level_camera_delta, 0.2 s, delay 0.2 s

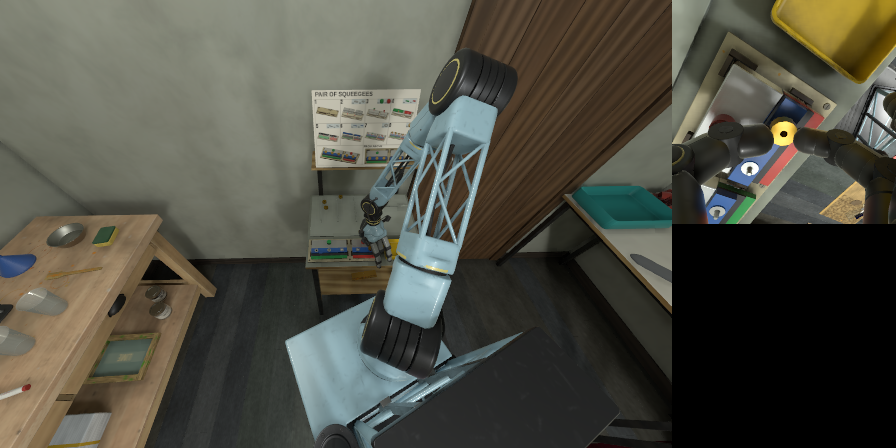R 163 889 572, 6 99 -9, 54 -11 -84, 15, tips 0 -21 158, 30 94 176, 0 18 160, -30 94 176. Camera 936, 0 78 63, 100 0 0

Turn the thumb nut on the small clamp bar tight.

R500500500500499500508t500496500i500513494m500505500r500513494
